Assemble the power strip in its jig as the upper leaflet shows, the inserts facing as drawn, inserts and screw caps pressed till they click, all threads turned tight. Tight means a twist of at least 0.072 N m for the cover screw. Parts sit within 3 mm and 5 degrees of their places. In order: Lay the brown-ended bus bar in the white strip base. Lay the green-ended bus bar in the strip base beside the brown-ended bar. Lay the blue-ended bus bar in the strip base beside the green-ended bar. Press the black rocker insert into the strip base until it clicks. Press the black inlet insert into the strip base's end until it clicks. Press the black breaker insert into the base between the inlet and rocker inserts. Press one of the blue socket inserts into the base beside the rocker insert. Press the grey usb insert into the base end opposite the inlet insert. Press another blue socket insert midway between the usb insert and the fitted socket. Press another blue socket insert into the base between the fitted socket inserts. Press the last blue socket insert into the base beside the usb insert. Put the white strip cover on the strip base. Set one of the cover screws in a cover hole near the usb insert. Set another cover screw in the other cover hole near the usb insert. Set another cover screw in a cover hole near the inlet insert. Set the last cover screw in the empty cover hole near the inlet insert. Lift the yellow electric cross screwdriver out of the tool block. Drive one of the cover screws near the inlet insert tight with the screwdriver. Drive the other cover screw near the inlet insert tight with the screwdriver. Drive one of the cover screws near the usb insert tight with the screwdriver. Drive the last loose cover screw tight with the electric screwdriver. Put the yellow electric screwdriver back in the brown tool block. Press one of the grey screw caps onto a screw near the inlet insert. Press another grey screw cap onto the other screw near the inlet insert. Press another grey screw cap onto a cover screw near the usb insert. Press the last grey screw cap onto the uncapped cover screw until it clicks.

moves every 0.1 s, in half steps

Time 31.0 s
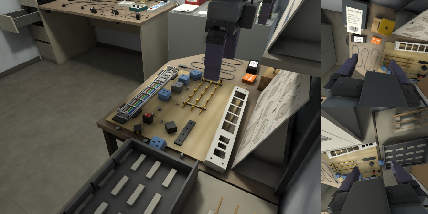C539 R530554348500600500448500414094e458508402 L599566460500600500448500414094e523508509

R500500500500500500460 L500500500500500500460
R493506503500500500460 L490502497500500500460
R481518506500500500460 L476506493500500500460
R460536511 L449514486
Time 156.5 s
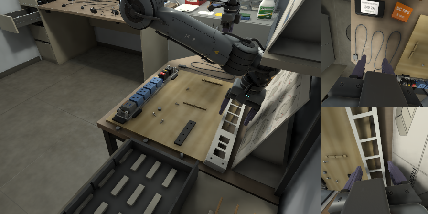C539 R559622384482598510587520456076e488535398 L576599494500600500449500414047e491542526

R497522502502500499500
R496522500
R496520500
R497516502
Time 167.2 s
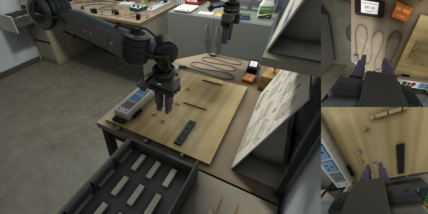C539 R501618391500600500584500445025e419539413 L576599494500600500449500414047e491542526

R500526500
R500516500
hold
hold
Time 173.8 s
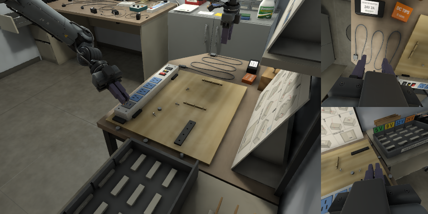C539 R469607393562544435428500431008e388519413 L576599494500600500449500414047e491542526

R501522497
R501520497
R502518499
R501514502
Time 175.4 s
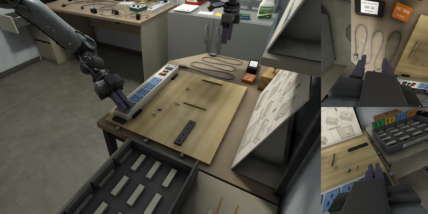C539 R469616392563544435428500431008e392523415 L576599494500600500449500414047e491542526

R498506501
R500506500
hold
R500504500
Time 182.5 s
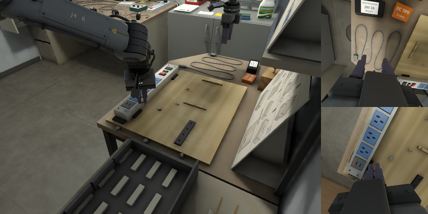C539 R481615402497597526599500512008e426513350 L576599494500600500449500414047e491542526

R471488506532564499500
R474488504534564494500
R475488501532566490500
R475488501529566487500
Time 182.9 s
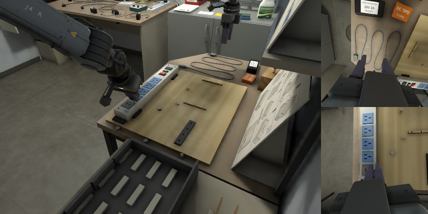C539 R474612403521586546590501457008e412502348 L576599494500600500449500414047e491542526

R477488500528564481500
R479488496526564477500
R477488493522566475500
R478486490519566473500
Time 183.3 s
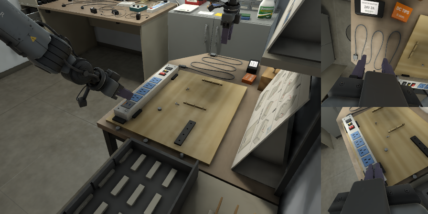C539 R470609403557571542560500420008e401494350 L576599494500600500449500414047e491542526

R475486489516566472500
R477488488512566469500
R474488488509564469500e451538581
R474492488504556472500
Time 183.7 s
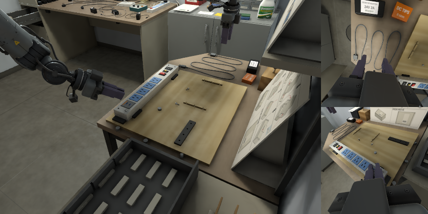C539 R464606400584552515516501401008e390498363 L576599494500600500449500414047e491542526

R479498489501544478500
R487504494499528487500
R493506497499516494500
hold
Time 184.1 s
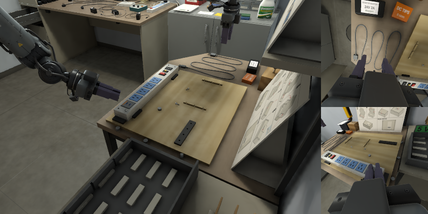C539 R462606398590544498498500400008e385503376 L576599494500600500449500414047e491542526

R500502500
hold
hold
R497512502502500499500
R495522503504502500500
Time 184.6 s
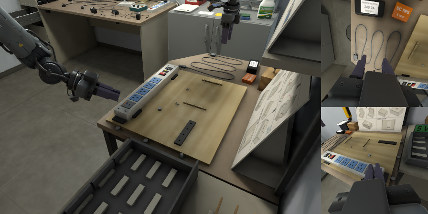C539 R462608399590544498498501400008e385505378 L576599494500600500449500414047e491542526

R498524504
R498524501
R499520498
R500514500
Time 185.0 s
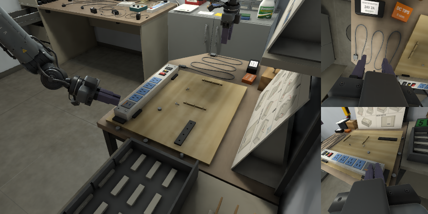C539 R461613399590544498497502400008e386508381 L576599494500600500449500414047e491542526

R500510500
R500508500
R500506500
R500506500
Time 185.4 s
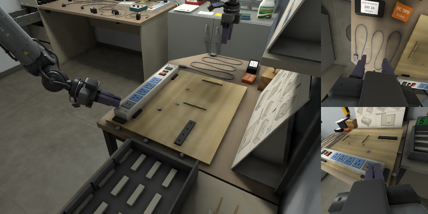C539 R461614399590544498497502400008e387509382 L576599494500600500449500414047e491542526

R501504502
R503502501
R503502501
R502502499
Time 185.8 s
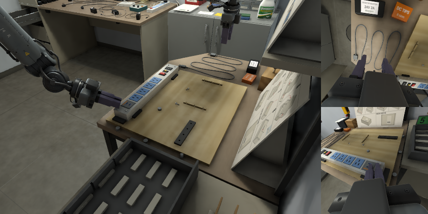C539 R462615399590544498497502400008e387510382 L576599494500600500449500414047e491542526

R500502500
R500504500
R500506500
R499506498
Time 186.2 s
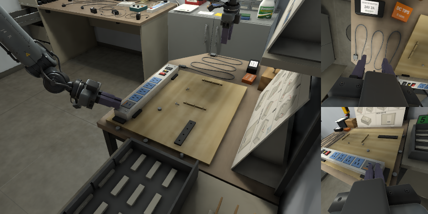C539 R462616399590544498497502400008e387511383 L576599494500600500449500414047e491542526

R499506498
R500506500
hold
hold
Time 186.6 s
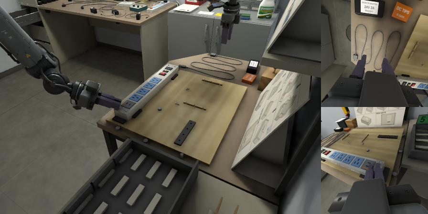C539 R461617399590543498497502400008e388511383 L576599494500600500449500414047e491542526

hold
R498504501501500502508
R496504500
R494504501
R491502501
R494500501500500500508
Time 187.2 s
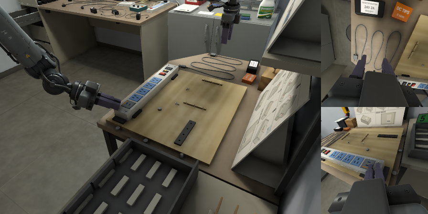C539 R461617399590543498497503400009e388511383 L576599494500600500449500414047e491542526

R492498502500500500510
R492498502501500502505
R497498499500500500506
R502492499
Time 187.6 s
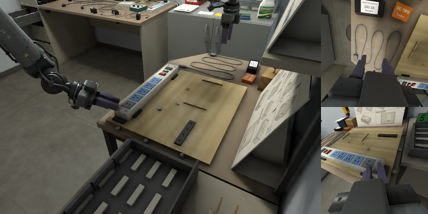C539 R460617399590544498497503400019e387511384 L576599494500600500449500414047e491542526

R503482501498500501500
R510474505500498507500
R524470513500494512500
R550480528499488522500
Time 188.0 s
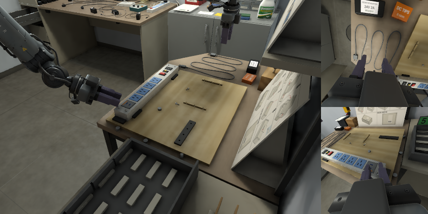C539 R462612400588548500499502400025e386506378 L576599494500600500449500414047e491542526

R572494546499482533500
R590504556499476540500
R597512561496472544500
R598514562491472547500
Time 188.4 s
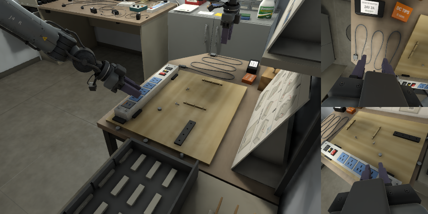C539 R481612412570571512515502401025e393508370 L576599494500600500449500414047e491542526

R598514562489472548500
R597514561489472548500e588588522
R598514558486474546500e610598539
R598512555481474546500e625604568
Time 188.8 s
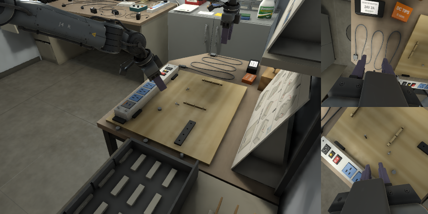C539 R502615425538591515534501406025e411526375 L576599494500600500449500414047e491542526

R598512555480474545500e641600599
R598512551479474543500e649582623
R592512548477476539500e650556629
R573514540482482532500e630528599
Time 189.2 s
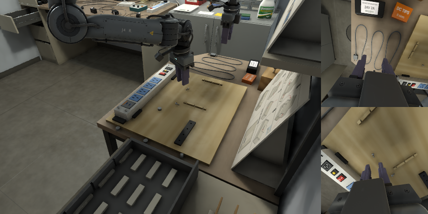C539 R523618436506600503552499415025e442544398 L576599494500600500449500414047e491542526

R551518530487488524500e602508560
R525520515492492514500e560500527
R510518508
R501510502498500501500
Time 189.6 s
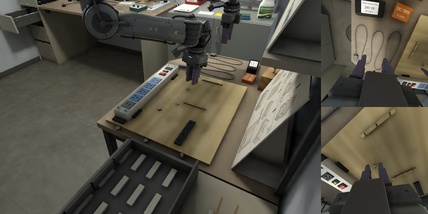C539 R531621440494600496558500418025e457545406 L576599494500600500449500414047e491542526

hold
hold
hold
R497506499
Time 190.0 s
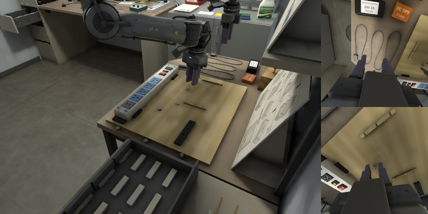C539 R531622440494600496558500418025e457545406 L576599494500600500449500414047e491542526

R497510499
R497516499
R498520501502502499500
R498522501
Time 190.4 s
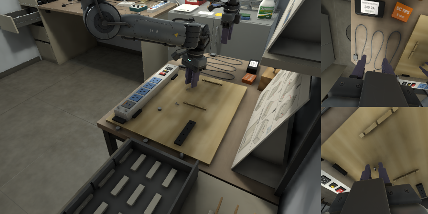C539 R530625440495600496557500418025e458544405 L576599494500600500449500414047e491542526

R498522501
R500518500
R500510500500500500475
R500504500
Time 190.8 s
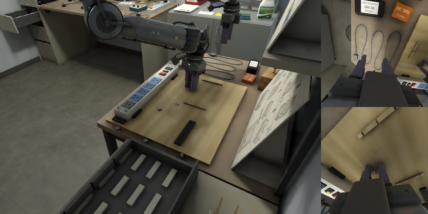C539 R530629440495600496557500418025e460544404 L576599494500600500449500414047e491542526

hold
hold
hold
hold
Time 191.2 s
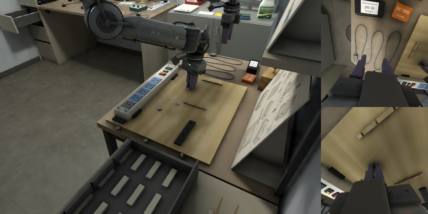C539 R530629440495600496557500418008e460544403 L576599494500600500449500414047e491542526

hold
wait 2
R498496501
R498488501
R500474500
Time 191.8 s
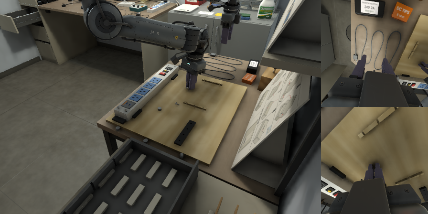C539 R530628441495600497557500418008e459544404 L576599494500600500449500414047e491542526

R502464499
R500462507502496496500
R498464515508490490500
R494470525515480482500
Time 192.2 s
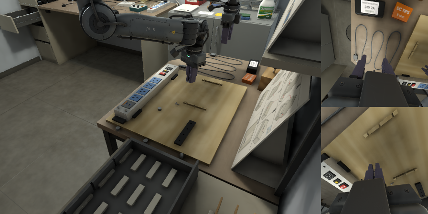C539 R530620442498600499560500420008e454545405 L576599494500600500449500414047e491542526

R491478536522470475500
R485482549531462470500
R483486557539458467500
R480486561543458467500
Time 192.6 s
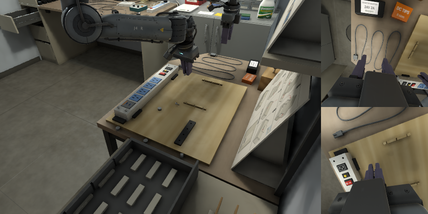C539 R527615452517596523579501439008e446543394 L576599494500600500449500414047e491542526

R479484562545456471500
R476482561548456476500
R475482559549456480500
R474482558549458485500
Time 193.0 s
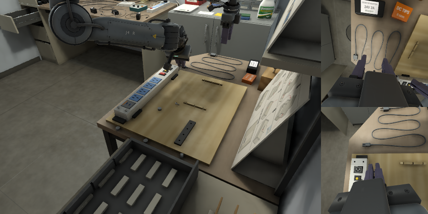C539 R521612466520578560595500468008e443541387 L576599494500600500449500414047e491542526

R473484556549458489500
R475488548543464493500
R481494535533474497500
R488500519521484499500
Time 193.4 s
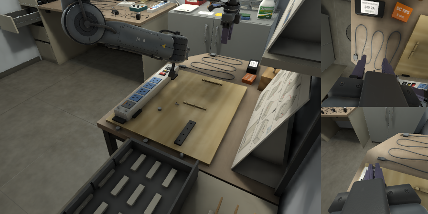C539 R516609476505554584600500494008e451542388 L576599494500600500449500414047e491542526

R495504508512492500500
R498504504504496500500
hold
hold
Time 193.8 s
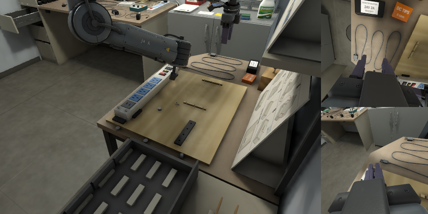C539 R515610477502550587600500498008e454542389 L576599494500600500449500414047e491542526

hold
R502500487496508500500
R502502473494518501500
R499508452489532502500
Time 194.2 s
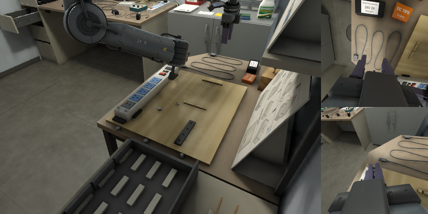C539 R515610474507552585600500492008e450542387 L576599494500600500449500414047e491542526

R504508432485544502500
R503508416481554507500
R503510405479562508500
R500510400478566511500
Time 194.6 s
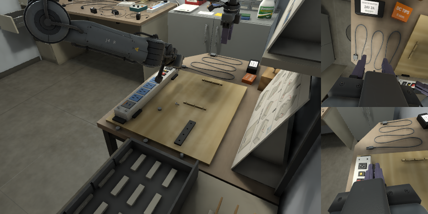C539 R516612457535563569589501455008e428537384 L576599494500600500449500414047e491542526

R498510399480566514500
R499510398483564515500
R498510396485564518500
R495510398486564520500
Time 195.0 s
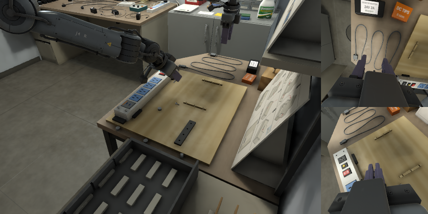C539 R516614434552576538557502418008e412532386 L576599494500600500449500414047e491542526

R493510399487564522500
R491510400492564521500
R492510405495562522500
R492516421497552518500
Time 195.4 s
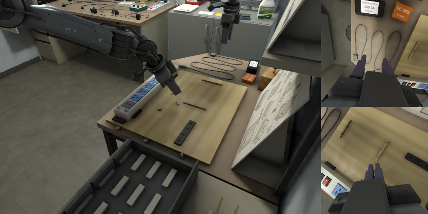C539 R514616413550586508513502401008e406530392 L576599494500600500449500414047e491542526

R495522440498540515500
R495530464499526510500
R499536482500512504500
R499538494
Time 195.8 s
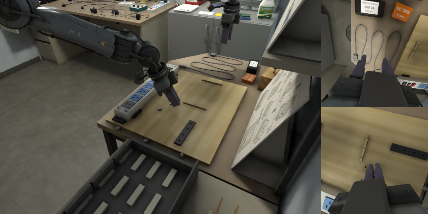C539 R513622404544590498492502400008e408532395 L576599494500600500449500414047e491542526

R501532497500502500500
R500522500
R499514503
R498508501
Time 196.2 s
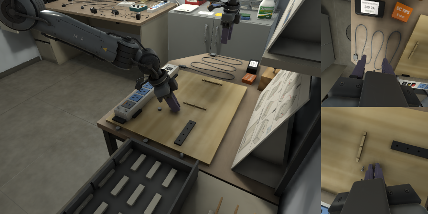C539 R513627403544590498491502400008e410534397 L576599494500600500449500414047e491542526

hold
hold
R500500500
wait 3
R500500500500500500510
R500500500500500500508
hold
hold
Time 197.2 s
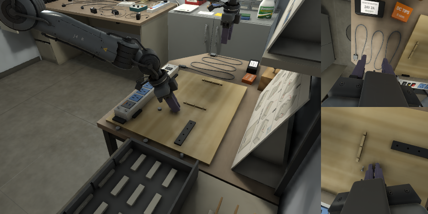C539 R513627403544590498491502400011e410534397 L576599494500600500449500414047e491542526

hold
hold
R500498500500500500509
R500492500
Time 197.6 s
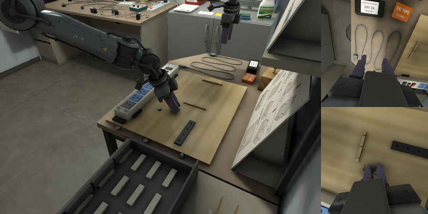C539 R513627403544590498491502400016e410534396 L576599494500600500449500414047e491542526

R500486500500498507500
R500480500500498516500
R500478500502496527500
R500482500502494543500
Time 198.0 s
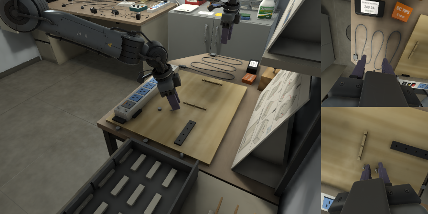C539 R512623403529596499494501400025e412535396 L576599494500600500449500414047e491542526

R500488500501494553500
R503494501499494549500
R498502501500494539500
R497506499502496527500
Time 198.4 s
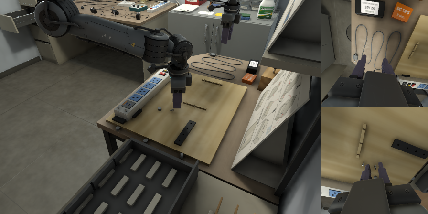C539 R512622403497600500498500400025e427542406 L576599494500600500449500414047e491542526

R498504501501500513500
hold
hold
hold
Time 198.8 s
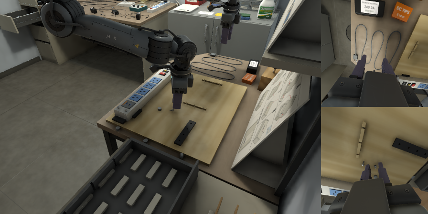C539 R512622404493600500498500400025e430543408 L576599494500600500449500414047e491542526

R502504499501502502500
R501508497501506502500
R499512498502508499500
R499518498502508499500
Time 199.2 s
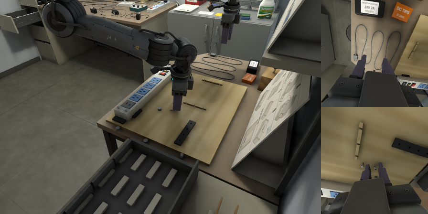C539 R512624403493600502493501400025e431543409 L576599494500600500449500414047e491542526

R499520498
R502518499500502500500
R500514500
R498510501500502500475
